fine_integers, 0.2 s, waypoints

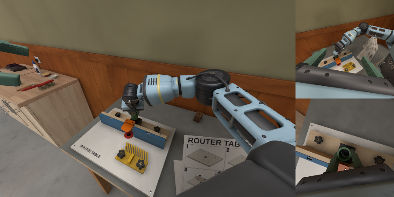R 594 -123 143, 39 -11 -91, -26 -97 0, 35. L 401 140 526, 25 -88 -40, -96 -17 -21, 110. Base. Camera 105 -30 592, 77 -28 -57, -34 -94 0
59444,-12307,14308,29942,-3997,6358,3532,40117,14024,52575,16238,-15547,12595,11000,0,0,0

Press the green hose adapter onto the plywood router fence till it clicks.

59407,-12282,13818,29947,-3998,6364,2612,40092,13985,52615,16237,-15551,12598,11000,-12,-7,-1
